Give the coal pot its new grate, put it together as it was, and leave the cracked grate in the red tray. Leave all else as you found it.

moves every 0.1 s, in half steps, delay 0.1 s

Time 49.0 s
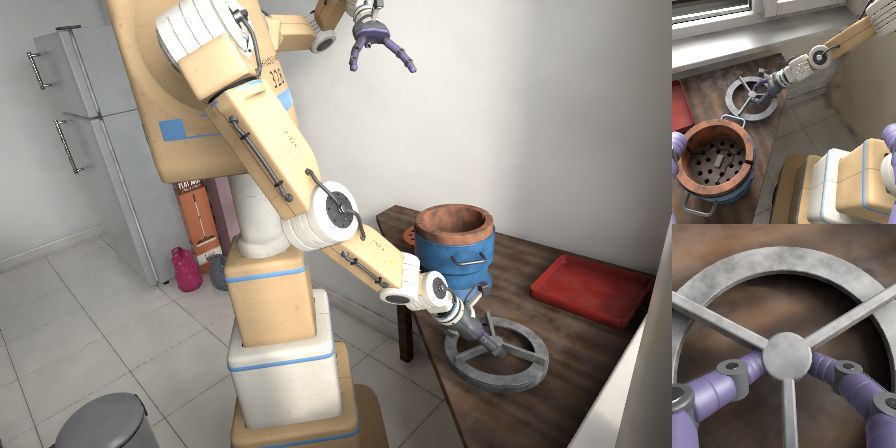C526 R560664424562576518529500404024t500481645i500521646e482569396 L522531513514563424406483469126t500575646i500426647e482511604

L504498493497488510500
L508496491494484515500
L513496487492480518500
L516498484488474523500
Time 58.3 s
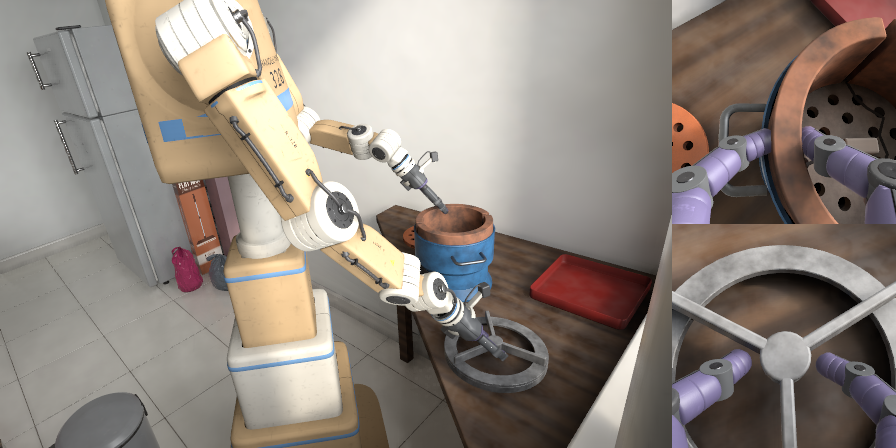C526 R560665424562577519529500404042t500470646i500529647e482569396 L556627518560579491506484402011t500515645i500488645e464570560

hold
R497490501 L497494501
R499466502 L497480501496498500500
R497436501500502500500 L497464501491498499500e495500509
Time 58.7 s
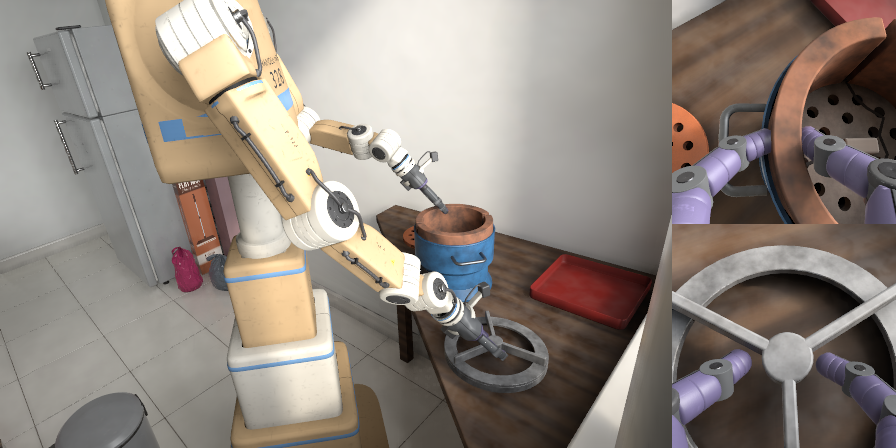C526 R560664424562577519529500404042t500470646i500529647e482569396 L556627518560579491506484402011t500515645i500488645e464570560

R497408505502504501500 L498442499492500498500e497498510
R497396512503506502500 L496426500e499500502
R499390525505508503500e492486451 L497418501e501502491
R499394537508508502500e500490472 L498420503
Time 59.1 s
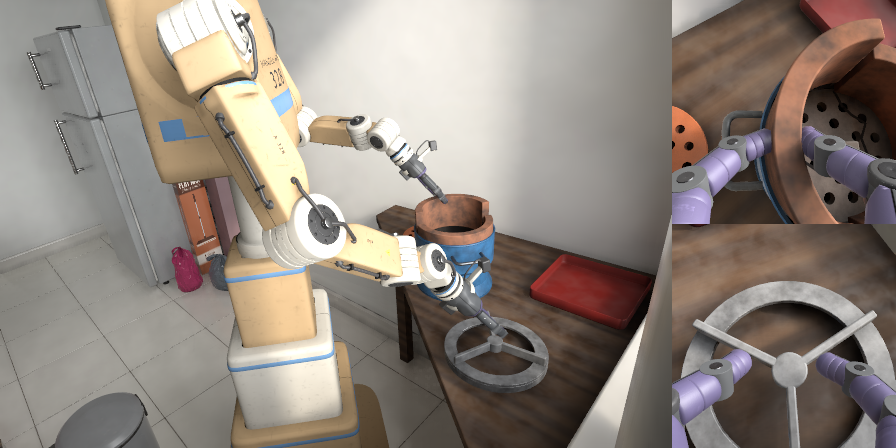C526 R560648425561577518526502403042t500470646i500529647e476568381 L556618518561579488507480402011t500515645i500488645e463570562

R499404553508510502500e505496499 L496422519e487512462
R499414569507510504500e512504523 L490430541498496499500e476516451
R498430582507512504500e517510545 L482470570497494501500e464516470
R496440593508512502500e523510560 L479510594500492500500e460510497
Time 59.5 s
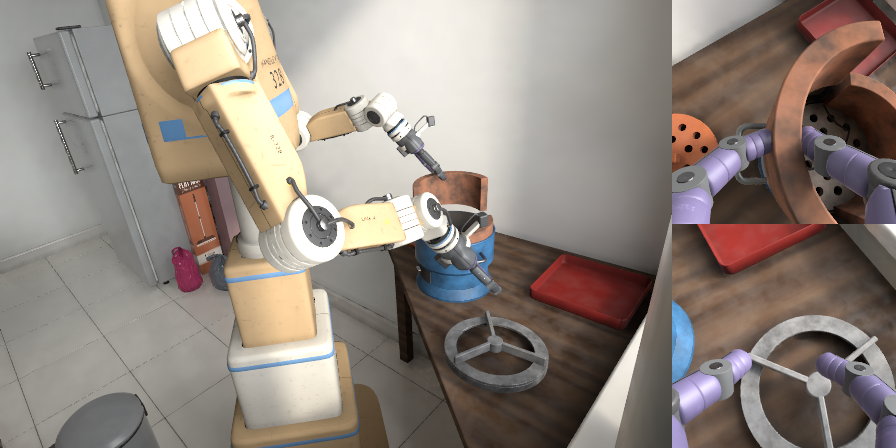C526 R560629435561578518519507402042t500470646i500529647e476567379 L555603522561578488507480402011t500515645i500488645e460572556

R495454602508510502500e528508570 L478536603500490500500e459506522
R496460605508510502500e532502575 L477546602498488499500
R497466603507510504500e534496576 L478550596498488499500
R496468597505508503500 L477552593500488500500
